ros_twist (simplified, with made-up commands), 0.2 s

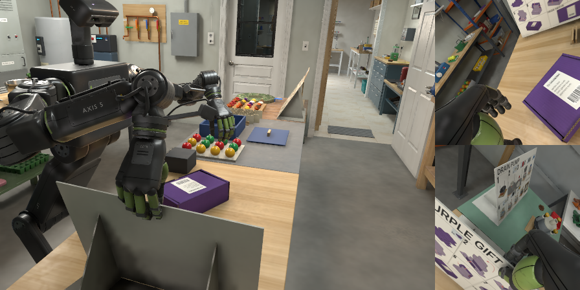R 534 -426 289, -5 25 -97, 18 -95 -25, 0, tips 16 40 124, 21 52 126, 5 51 124, -12 49 121, -27 50 109. L 416 222 224, 0 1 -100, -76 65 1, 51, tips 14 -14 125, 21 -80 126, 4 -80 126, -13 -81 121, -28 -83 110. Base. Camera 818 -892 617, -32 88 -34, 94 35 3

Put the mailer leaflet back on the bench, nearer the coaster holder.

right_twist: {linear: {x: -0.018, y: 0.071, z: 0.004}, angular: {x: 0.00, y: 0.03, z: 0.71}}
right_gripper: {position: 0.000}
right_thumb: {thumb_x: 0.000, thumb_y: 0.000, thumb_z: 0.000}
right_index: {index_x: 0.000, index_y: 0.000, index_z: 0.000}
right_middle: {middle_x: 0.000, middle_y: 0.000, middle_z: 0.000}
right_ring: {ring_x: 0.000, ring_y: 0.000, ring_z: 0.000}
right_little: {little_x: 0.000, little_y: 0.000, little_z: 0.000}
left_twist: {linear: {x: 0.000, y: 0.000, z: 0.000}, angular: {x: 0.00, y: 0.00, z: 0.00}}
left_gripper: {position: 0.052}
left_thumb: {thumb_x: 0.000, thumb_y: 0.000, thumb_z: 0.000}
left_index: {index_x: 0.000, index_y: 0.000, index_z: 0.000}
left_middle: {middle_x: 0.000, middle_y: 0.000, middle_z: 0.000}
left_ring: {ring_x: 0.000, ring_y: 0.000, ring_z: 0.000}
left_little: {little_x: 0.000, little_y: 0.000, little_z: 0.000}
cmd_vel: {linear: {x: 0.000, y: 0.000}, angular: {z: 0.00}}
